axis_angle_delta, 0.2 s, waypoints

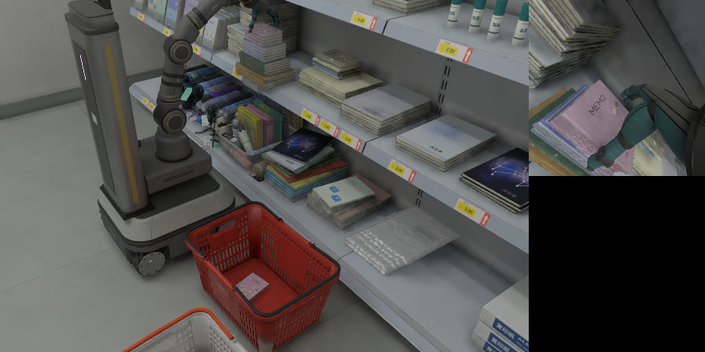R 468 -40 810, 4 -6 -100, 100 -2 5, 81, tips 12 -19 99, 18 100 98, 3 98 101. Base. Camera -603 -1554 1378, 48 68 -56, 81 -58 0

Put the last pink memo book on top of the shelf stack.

position: 0.0 0.0 0.1; rotation: -0.14 -0.99 0.00 0.5; thumb: 0.0 0.0 0.0; index: 0.0 -0.2 0.2; middle: 0.0 0.0 0.0
